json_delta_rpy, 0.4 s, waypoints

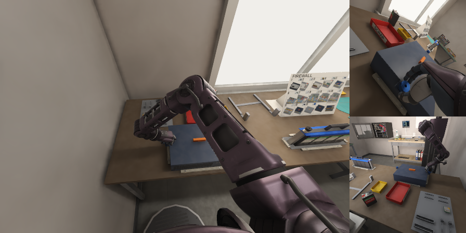R 459 -46 103, 0 0 -100, 8 -100 0, 28, tips 13 19 104, 20 59 105, 5 60 105, -8 34 55, -18 33 50. Base. Head -12 48. Camera 129 -17 669, 65 -14 -74, -21 -98 0

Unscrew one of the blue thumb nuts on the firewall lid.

{"arm": {"position": {"x": 0.1, "y": 0.5, "z": -0.4}, "rotation": {"roll": 0.0, "pitch": 0.1, "yaw": 0.5}, "grip": 0.23, "thumb": {"thumb_x": 0.0, "thumb_y": 3.6, "thumb_z": 0.1}, "index": {"index_x": 0.0, "index_y": -4.4, "index_z": 0.0}, "middle": {"middle_x": 0.0, "middle_y": -7.4, "middle_z": 0.1}, "ring": {"ring_x": 0.0, "ring_y": -0.5, "ring_z": 0.3}, "little": {"little_x": 0.2, "little_y": -0.1, "little_z": -0.6}}, "base": {"forward": 0.1, "left": -0.2, "turn_left": 0.0}}
